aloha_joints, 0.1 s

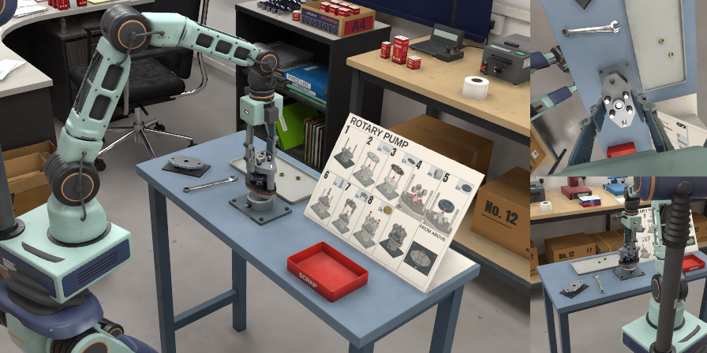R joints 25 20 0 95 0 65 -101, 471 -209 150, 0 1 -100, 97 -25 0, 53. Torso joints 286. Base. Camera -782 -1147 981, 70 52 -49, 60 -80 2
[0.445, 0.353, -0.001, 1.653, 0.007, 1.137, -1.766, 0.39, 0.286, 0.000, 0.000, 0.000]

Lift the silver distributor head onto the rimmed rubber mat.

[0.446, 0.333, 0.000, 1.605, 0.006, 1.202, -1.766, 0.30, 0.286, 0.000, 0.000, 0.000]
